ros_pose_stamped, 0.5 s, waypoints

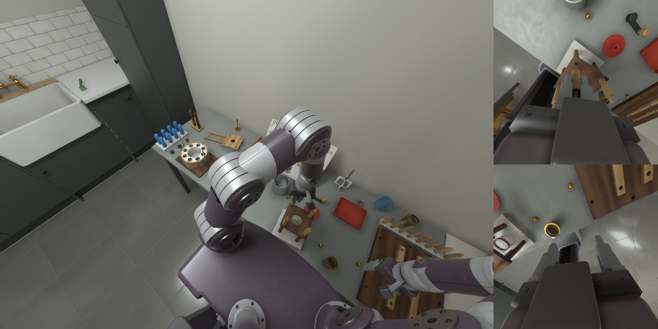R 310 -307 240, 0 1 -100, -24 -97 -1, 70. L 385 70 259, 0 0 -100, 54 -84 0, 17. Base. Head 39 54. Camera -1 43 970, 45 36 -81, 63 -78 0
right_pose: {position: {x: 0.3097, y: -0.3074, z: 0.2400}, orientation: {x: -0.993, y: 0.121, z: -0.001, w: 0.005}}
right_gripper: {position: 0.0704}
left_pose: {position: {x: 0.3853, y: 0.0697, z: 0.2591}, orientation: {x: -0.960, y: -0.279, z: -0.003, w: 0.001}}
left_gripper: {position: 0.0165}
base: {forward: 0.0000, left: 0.0000, turn_left: 0.000}
head: {pan: 0.676, tilt: 0.951}

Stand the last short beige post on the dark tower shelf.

right_pose: {position: {x: 0.3098, y: -0.3062, z: 0.2404}, orientation: {x: -0.992, y: 0.125, z: 0.000, w: 0.003}}
left_pose: {position: {x: 0.3866, y: 0.0682, z: 0.2531}, orientation: {x: -0.960, y: -0.279, z: -0.003, w: -0.001}}
left_gripper: {position: 0.0000}
base: {forward: 0.0000, left: -0.0002, turn_left: 0.000}
head: {pan: 0.674, tilt: 0.952}
